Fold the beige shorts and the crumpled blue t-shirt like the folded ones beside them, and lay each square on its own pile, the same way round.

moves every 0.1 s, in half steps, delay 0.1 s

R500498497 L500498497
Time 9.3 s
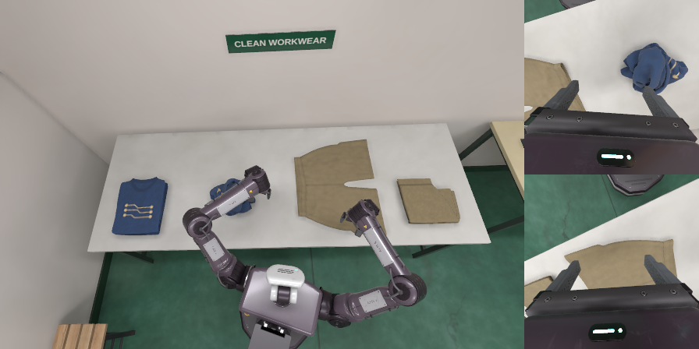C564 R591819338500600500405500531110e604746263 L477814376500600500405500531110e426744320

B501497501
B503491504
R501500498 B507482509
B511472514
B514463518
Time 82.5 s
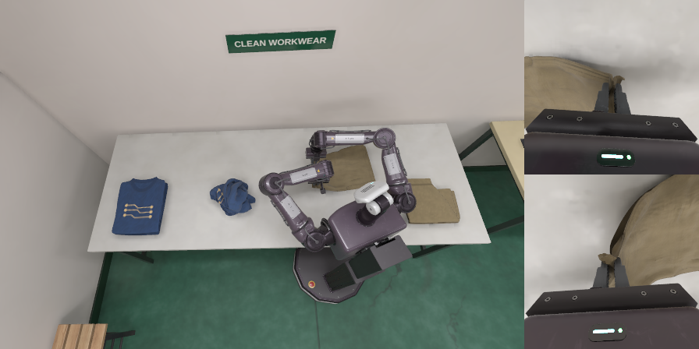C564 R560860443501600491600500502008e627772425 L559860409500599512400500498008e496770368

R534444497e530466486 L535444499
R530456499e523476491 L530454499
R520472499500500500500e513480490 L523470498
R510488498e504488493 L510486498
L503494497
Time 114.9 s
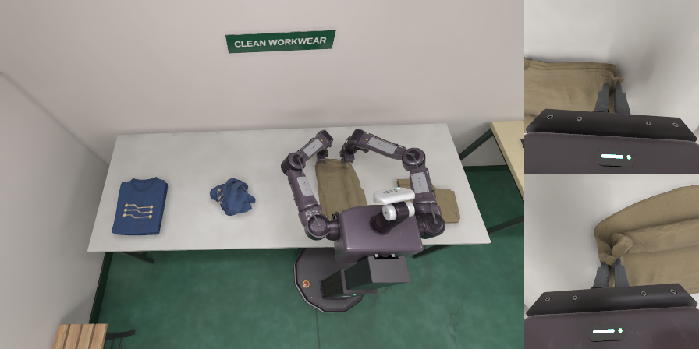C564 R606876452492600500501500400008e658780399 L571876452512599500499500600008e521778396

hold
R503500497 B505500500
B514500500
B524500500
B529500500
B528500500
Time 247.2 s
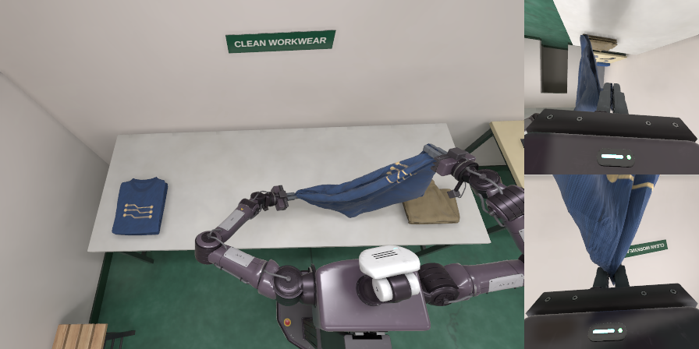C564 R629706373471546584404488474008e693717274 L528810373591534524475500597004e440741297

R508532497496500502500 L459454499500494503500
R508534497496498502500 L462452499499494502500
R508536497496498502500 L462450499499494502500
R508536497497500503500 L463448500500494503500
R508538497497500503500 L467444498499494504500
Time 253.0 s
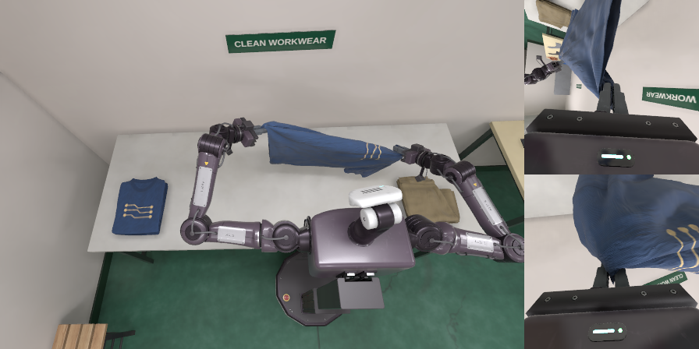C564 R637771413460556572408475468008e692743292 L492726411576547545449500586003e432727308

hold
hold
hold
hold
hold
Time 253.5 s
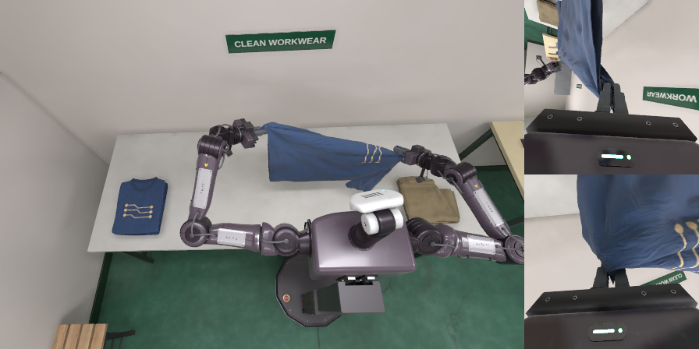C564 R637771412460556572408475468008e693742292 L492726410576547545449500586003e432727309

hold
hold
L500498497
R500500500 L502502501
R500506500e500502506 L502508501e500506506
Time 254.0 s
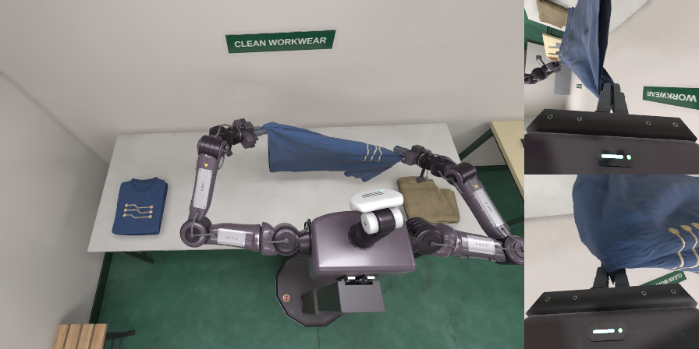C564 R637771411460556572408476468008e692742292 L492726410576547545449500586003e432727309

R501516498e500514503 L500516497e500516503
R501528496e500526503 L498526496e502526501
R501538496e502530501 L500534494e500532500
R501540496e502530501 L500538494e500534500
R501534496e502530504 L500534497e500532503
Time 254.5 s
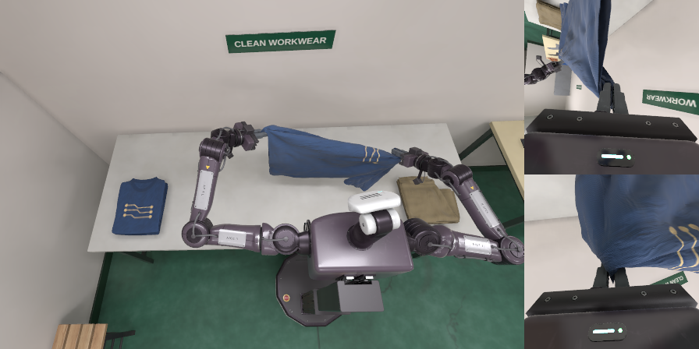C564 R636777412460556572408476468008e692747292 L492732410576547545449500586003e432732309

R501532498e502530504 L498532499e500532503
R501532498e502530504 L500532497e500532503
R500532497e502530504 L500532497e500532503
R501528496e502530504 L500528497e500532506
R501532496e502530504 L498530496e502534504
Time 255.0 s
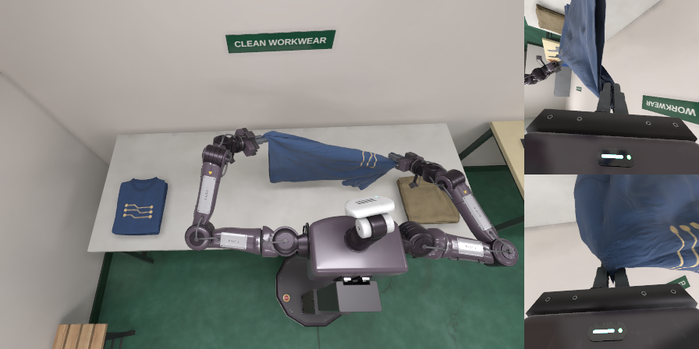C564 R636787412460556572408475468008e692757292 L492742410576547545449500586003e432741308

R501534496e502532504 L498532496e500534503
R500532497e502532504 L500532497e500534503
R501532498e502532504 L500532497e500534506
R501534498e502534504 L500534497e500534503
R501532498e502532504 L500534497e500534503
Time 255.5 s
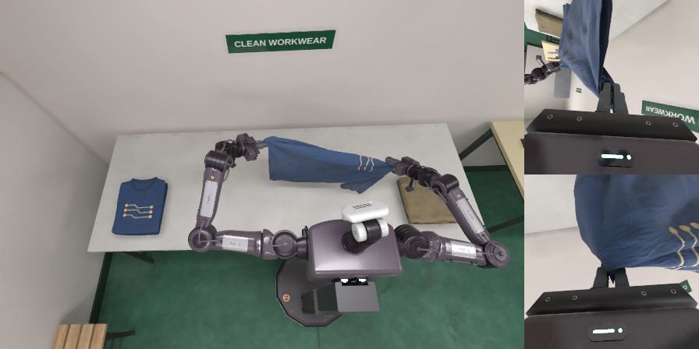C564 R636797412460556572408475468008e692766292 L492752410576547545449500586003e432751308

R501532496e502532504 L500532497e500534503
R501534496e502534504 L500532497e500534503
R500534497e502534504 L500532497e502534504
R501534498e502534504 L500532497e502536504
R501534498e502536504 L500534497e500538506
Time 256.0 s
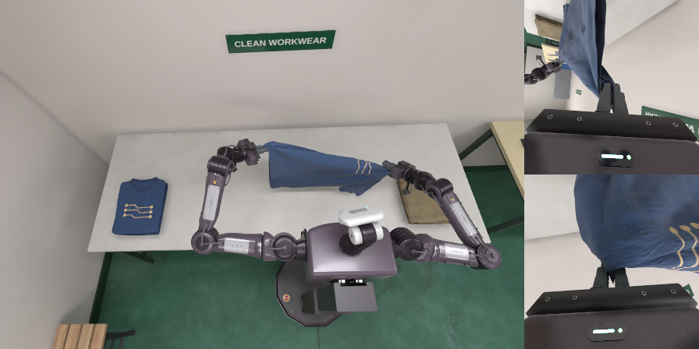C564 R636807412460556572408475468008e692776292 L492762410576547545449500586003e432761308

R501528496e502536504 L500528497e500536506
R501518496e502528504 L498518496e502528507
Re502510504 L498506496
hold
hold
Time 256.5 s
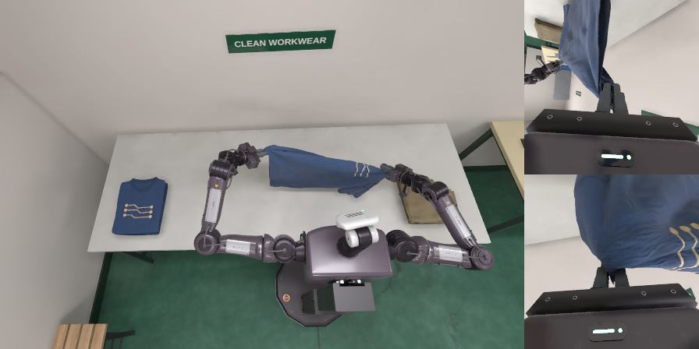C564 R637813412460556572408475468008e692785292 L492768410576547545449500586003e432769309

hold
hold
L500498497
hold
hold
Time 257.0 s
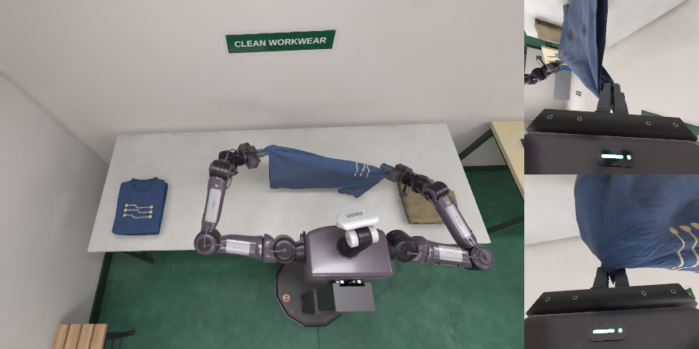C564 R637813412460556572408475468008e693784292 L492768410576547545449500586003e432769309

hold
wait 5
R501500508 L499498510
R500500521 L500498521
R500500531 L500500531500498500500
R503498537 L499500538500496500500
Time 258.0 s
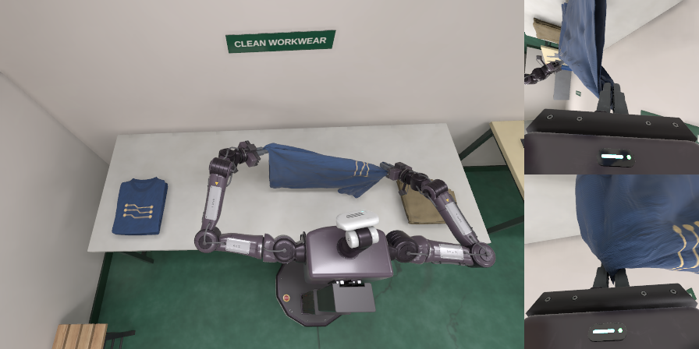C564 R636813415460556572408475468008e693782295 L492768413576547545449500586003e432769312

R503498539 L500498543
R502498544 L501498545500496500500
R500498550 L500498550
R500500552 L498500554501496498500
R500500558 L499500560501494498500e518482544
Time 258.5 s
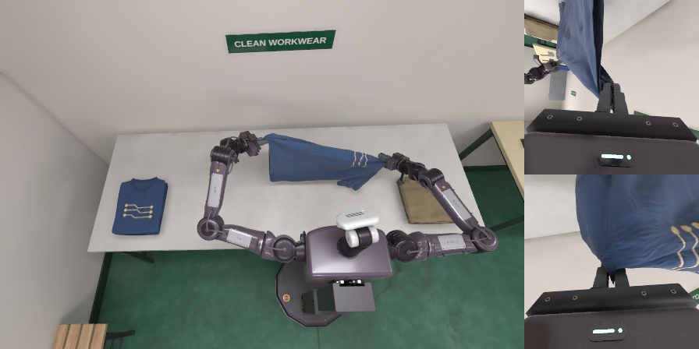C564 R637813429460556572409475468008e694774307 L492768427575547546447501585003e434766322

R500500561502502501500 L499498562500494500500
R502500562 L499498562502494501500
R503500564 L501502564502494501500
R502500565 L501500567500494500500
R501502567 L499500568501492498500
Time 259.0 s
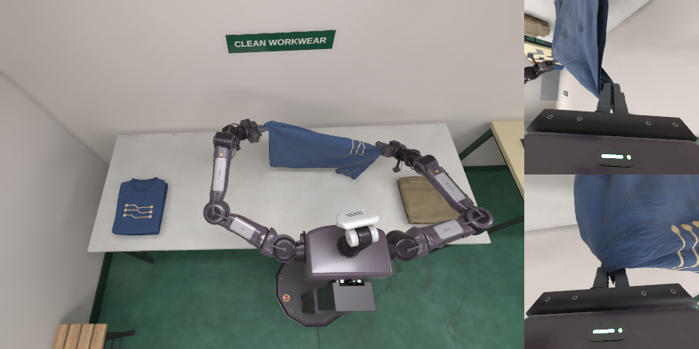C564 R637814447460556573408475468008e691765323 L492769446573547550443500582003e440761336

R502504565 L499502565503492500500
R502502562502500501500e469486560 L499502562502492501500
R502502559e465488562 L499502560500492500500
R501504557503502500500e466494555 L500502555501492498500
R502506549 L500506550501492498500
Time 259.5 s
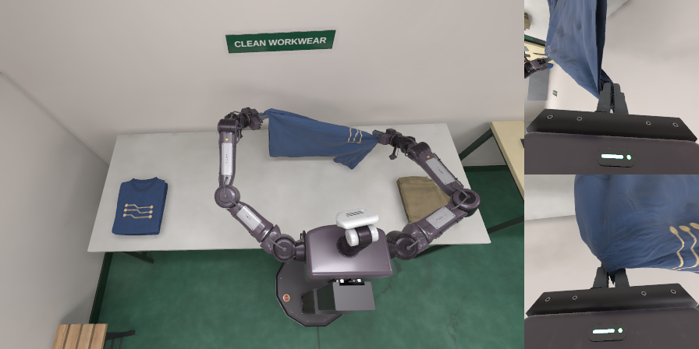C564 R637816466459555573409475468008e683761340 L492771465570547554438500579003e451757350

R502506544 L499506544500492500500
R501506538 L498506536502492501500
R502508531502500501500 L498506530502492501500
R502508523 L499508523500492500500
R501508517 L501506517501492498500
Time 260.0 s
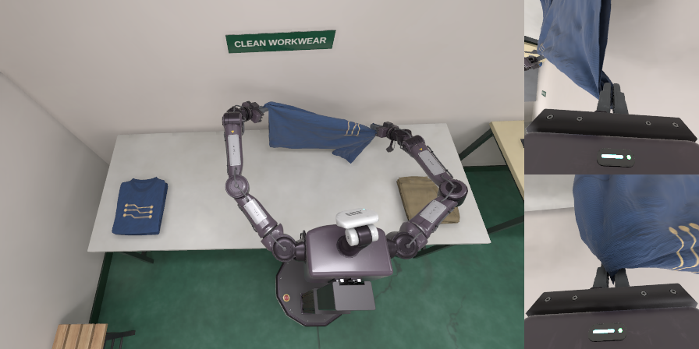C564 R637818478460554574409475468008e676762351 L492773477566547559434500575003e461755359

R501508511 L500508513501492498500
R500510506 L498510506500492500500
R500510500500500497500 L498512496499494502500
R501514490498498496500 L500516487497496503500
R501524474495494493500 L501522474496498505500
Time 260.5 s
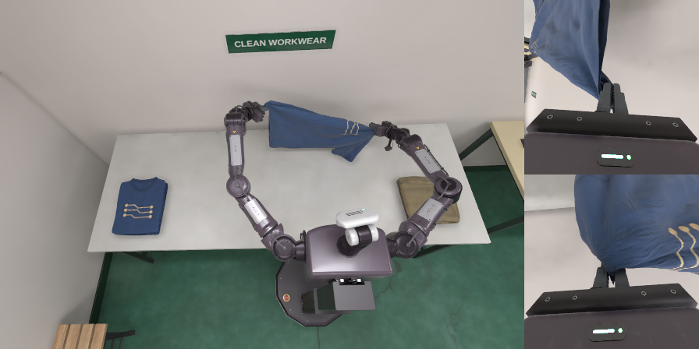C564 R637822481460555574408476468008e673764354 L492777480562548562429500571003e462757360

R503532463494492492500 L500528460495498506500
R501536453494494492500e507496492 L499534449495500506500
R500540445494494492500e514502483 L500538442495500503500
R501542438494492492500e521514479 L501542435495500503500e457518455
R501548435492492491500 L499544431495500506500e458520454
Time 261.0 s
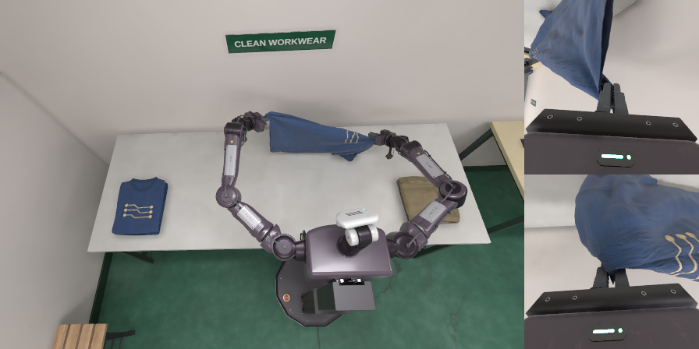C564 R637832469460562568409481464008e677764350 L492786468559554560429500570003e451763352

R502544436494492492500 L500546429495500506500e465520454
R502544439494492492500 L500546429493500505500e470518455
R501540443494492492500e515516479 L499544433493500505500
R502536449494494492500e513516482 L500542439493500505500
R501536453494494492500 L500544442495500506500
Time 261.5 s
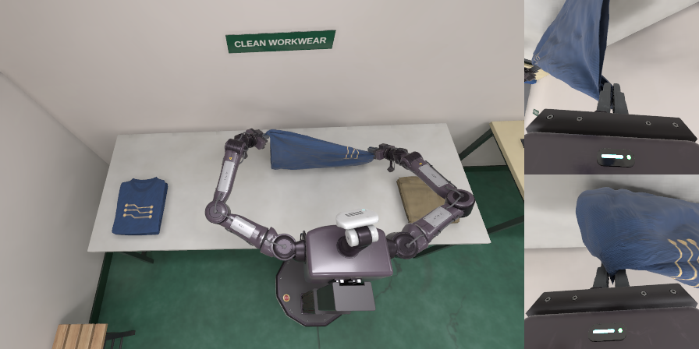C564 R637845453461569561410486458008e683767342 L492799450556561557429500570003e440768337

R501530459495492490500 L500540445493500508500
R501530459495492490500 L499540446492500506500
R500530460494494492500 L500540448492500506500
R501530462494494492500 L500540448493500508500
R501528462494494492500e504512495 L499540446493500508500
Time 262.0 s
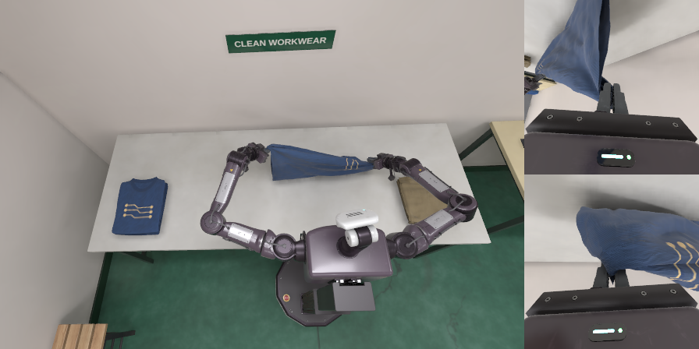C564 R637854442463575555412491454008e685769338 L493811435552568552429500570003e436771327

R500526463494494492500 L499540446493500505500
R500526463497492492500 L500540448493500505500
R500526466497492492500 L500542448493500508500
R500524466494494492500 L500540448493500508500
R500524466494494492500 L500540448492498506500
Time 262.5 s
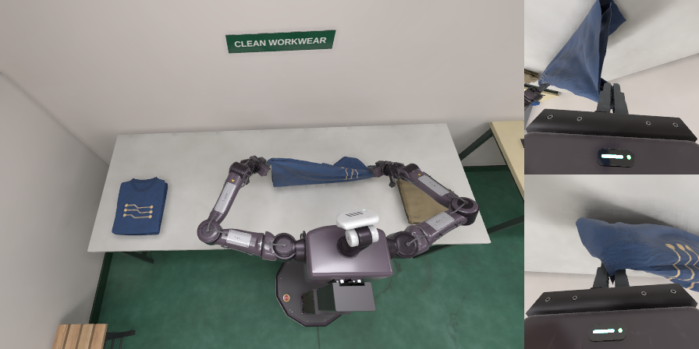C564 R637862432466580549414495449008e687771335 L493823421547574548429500570003e433772318

R500524466494494492500 L500540448492500506500
R500520466494494492500 L500540448493500508500
R502518467495492490500e500510500 L500540448493500508500
R502518470497492492500 L499540449495500506500
R500518469495494493500 L499540449493500508500
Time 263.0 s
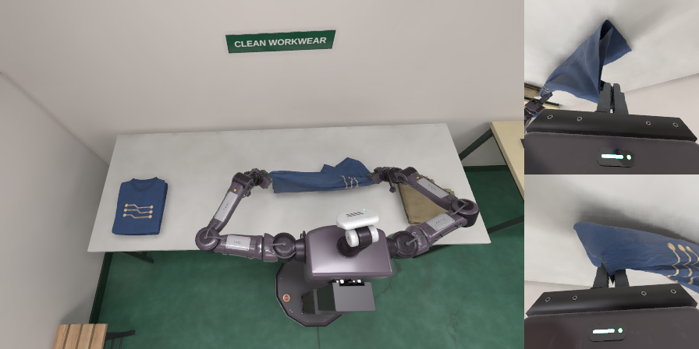C564 R638868424470585543417499444008e687772334 L493834407542580543429500570003e432773310

R501516472495494493500 L500540448492500506500
R501514472495494496500 L500542448492500506500
R501514472495494496500 L500542448493500508500
R501512472495494496500 L499540449493498508500
R501512472497494497500 L500540450493498508500
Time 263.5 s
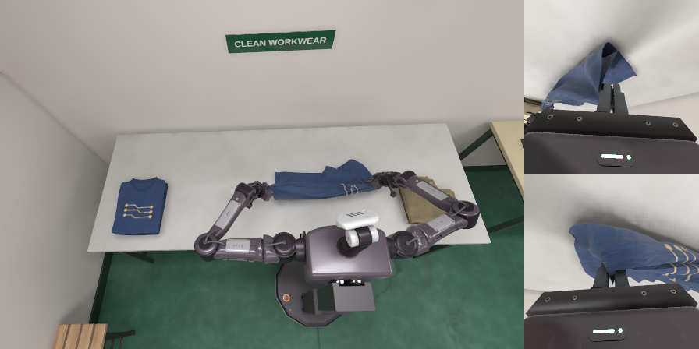C564 R638873416472588537420500440008e688773332 L493846393536585537429500570003e431773304

R501514472497494497500 L500540448491500508500
R499514473495494496500 L500542448491500508500
R499512473495494496500 L499542449493500508500
R501510474495494496500 L499540452493500508500
R501510477498494496500 L499538452493500508500
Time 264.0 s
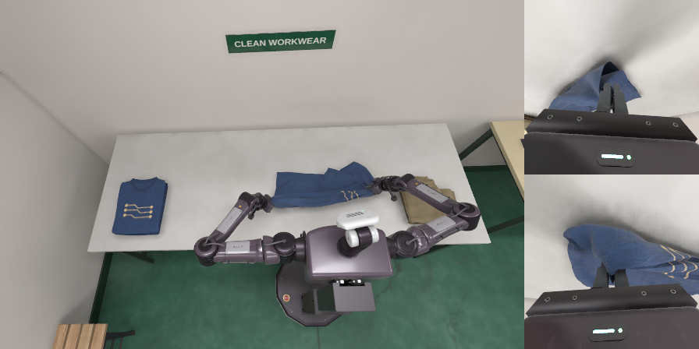C564 R638877409473591532423500436008e689774331 L493858379530590530429500570003e431773300

R500508479498496496500 L502534454495500506500
R500506479497496497500 L500534457495500506500
R500506482497494497500 L500532460495500506500
R502506483497494497500 L501530462493500505500
R500504484497496497500 L500526466493500505500
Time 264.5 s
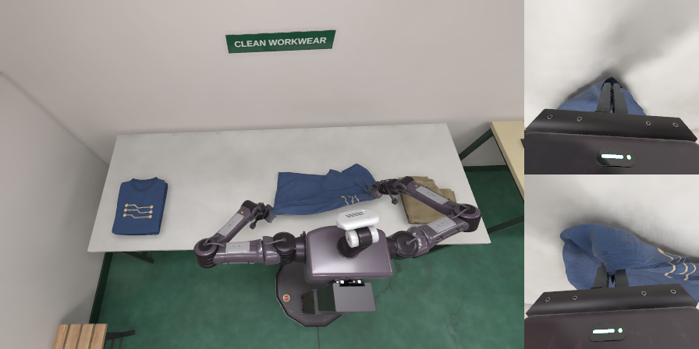C564 R638879404474592529426500432008e689774330 L493868368525594525429500570003e431773298

R500504484497498497500 L499526467496500505500
R500502487497496497500 L499524470496498505500
R500502487 L499520473496498505500
R501502490498496499500 L501518474497500503500
R501502490 L501516477497500503500
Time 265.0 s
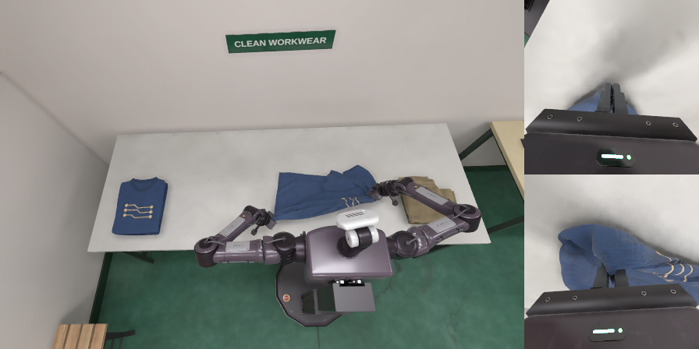C564 R638880400475593526428500431008e689775329 L493875360521596521429500570003e431773299

R501500490498498499500 L500514482497500503500
R501500490498498499500 L502514483497500503500
R500500494 L499510486
R501500496498498499500 L499506489499500502500
L499504492
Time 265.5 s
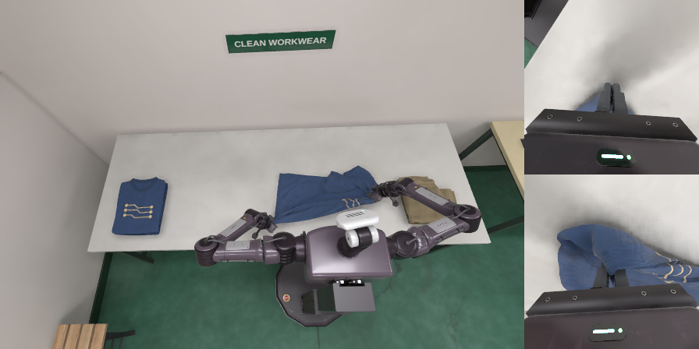C564 R638881399475594524429499429008e689775329 L493879356518596519429500570003e431773299

hold
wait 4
L501500498
hold
hold
hold
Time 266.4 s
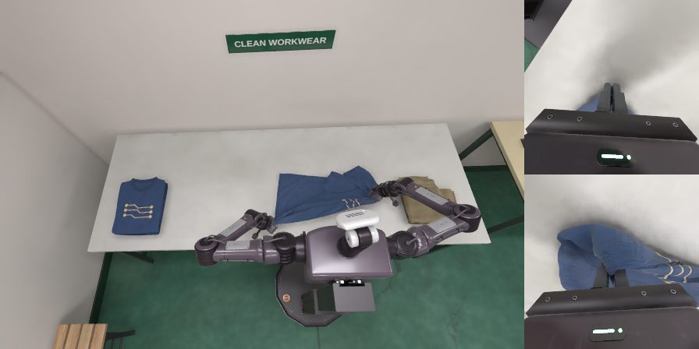C564 R638881399476594523429499429008e689775329 L493880355518597518429500570003e431774300

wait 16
R500500497501500498510
hold
R500498497500498500519
hold
hold
hold
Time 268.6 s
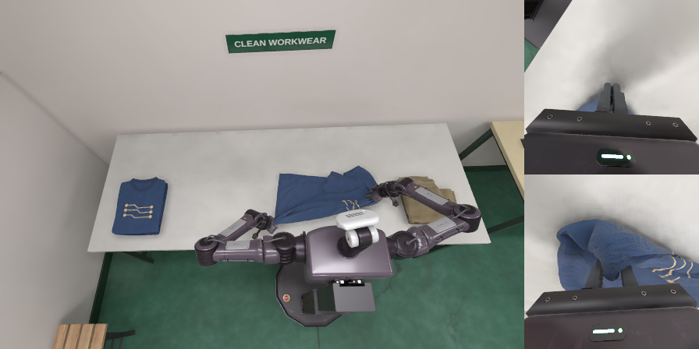C564 R638881398476594524430500429027e689775329 L493880355518597518429500570003e431774300

hold
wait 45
R501492496502500501507
R508474491
R510456488500500500509
R512448486500498497500
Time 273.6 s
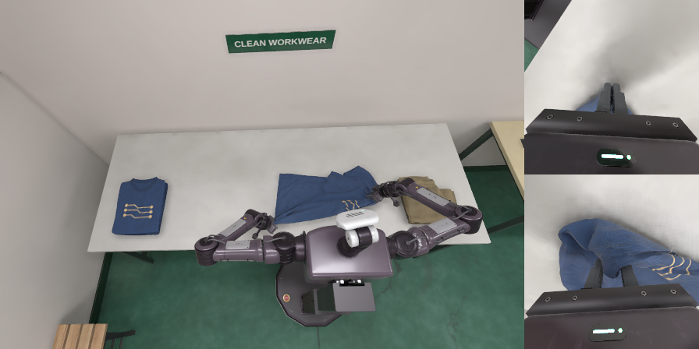C564 R639879398475594524430500429027e690774327 L493880355518597518429500570003e431774300

R510454488498490496510
R505468494497480492500
R500480497495474488500
R497484500495472488500
R496486502495472488503
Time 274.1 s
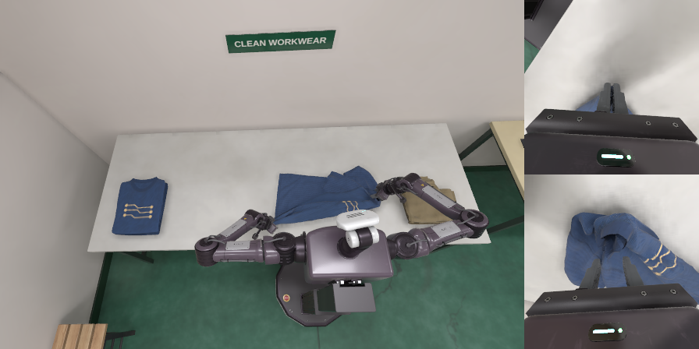C564 R641868396479596519440502420037e691772324 L493880355518597518429500570003e431774300

R495486503495472488500
R493488505496472489500
R491490508496472489500
R490492512495472488503
R487492515495472488500
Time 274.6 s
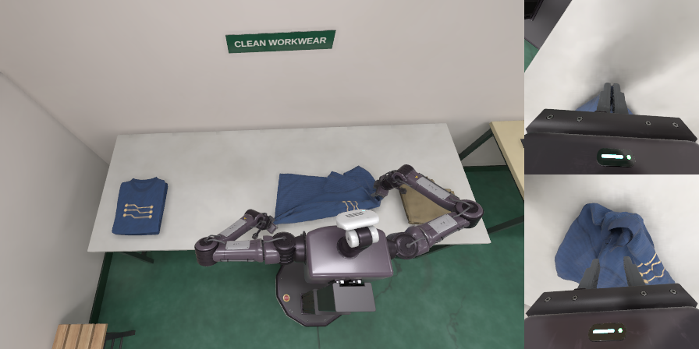C564 R639865397486598510464504407040e687769334 L493880355518597518429500570003e431774300

R482492518495472488500
R479494521496472489500
R478496523496474489500
R479496521498478490500
R482496518498484493503
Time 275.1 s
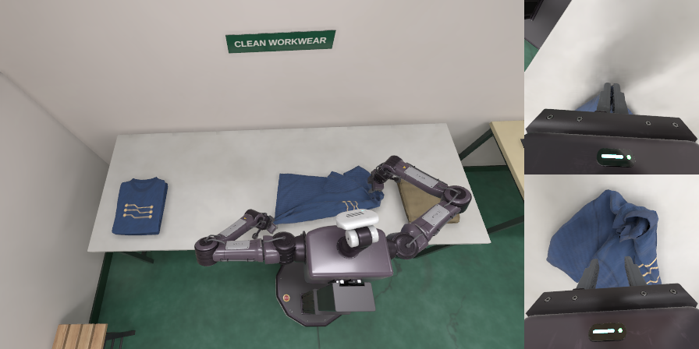C564 R634864403495600502491502400043e679766348 L493880355518597518429500570003e431774300

R488498514498488496500 L501498498
R492500509498492496500
hold
hold
hold
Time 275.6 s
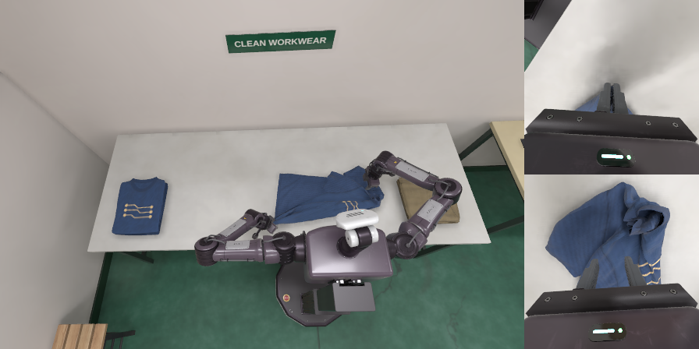C564 R630863407500600500501500400043e673765354 L493880355518597518429500570003e431774300

hold
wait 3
R500498497
hold
R500500500502496501500
R497506503500490500500e493496508
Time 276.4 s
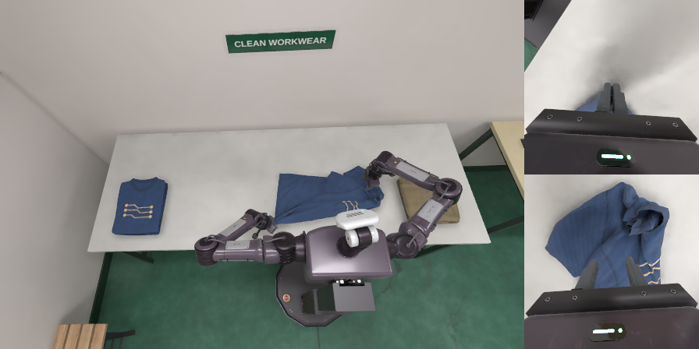C564 R630863407500600500501500400046e673765354 L493880355518597518429500570003e431774300

R495514503500482500500e484498515
R489522506500476500500
R489528506500472500500
R490532505500470500500
R495534503500470500500
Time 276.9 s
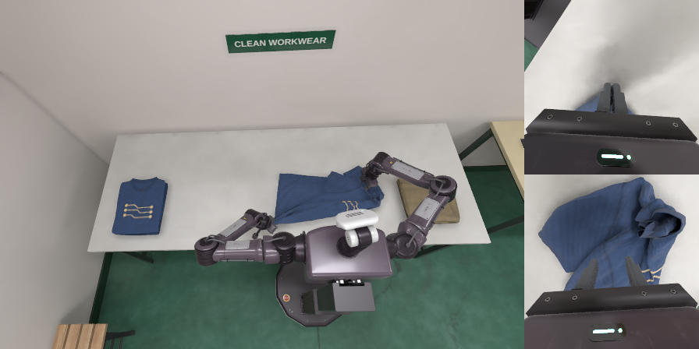C564 R628869409500600500523500403046e670766357 L493880355518597518429500570003e431774300

R496536502502470501500
R500540500502476501500
R501542498500486500500
R501540498500494500500
R498532499
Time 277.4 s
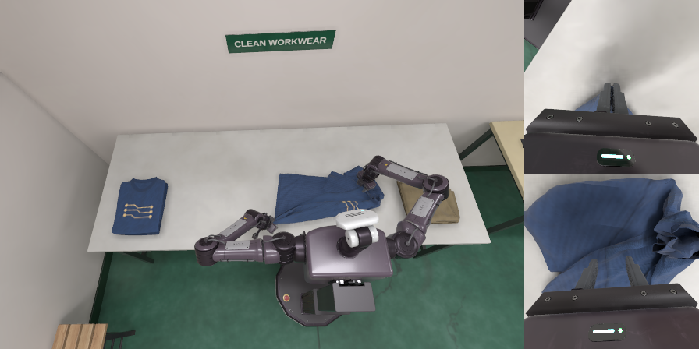C564 R627881410500600500543500410046e667770361 L493880355518597518429500570003e431774300

R501520498
hold
hold
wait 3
R498498499
hold
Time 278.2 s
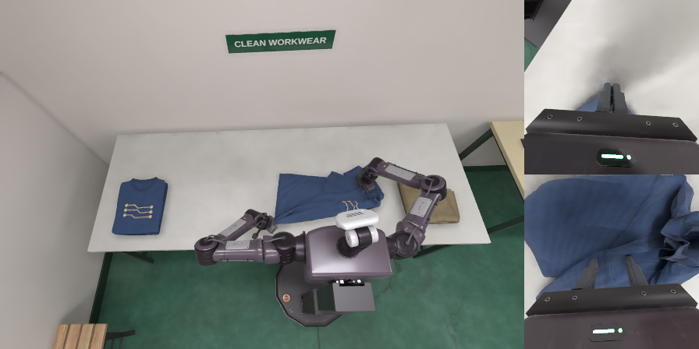C564 R627884410499600500543500410046e666773362 L493880355518597518429500570003e431774300

hold
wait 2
R501500498
R501504498
hold
R501504498
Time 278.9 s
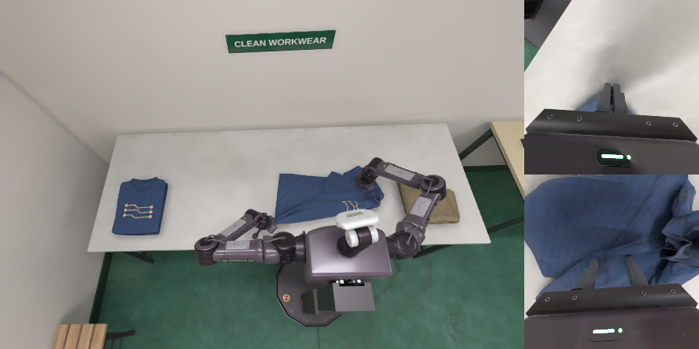C564 R627885410499600500543500410046e666773362 L493880355518597518429500570003e431774300

R501504498500500500497
R500502497
R500502497
R500502497500500500490
R501502498500500500496
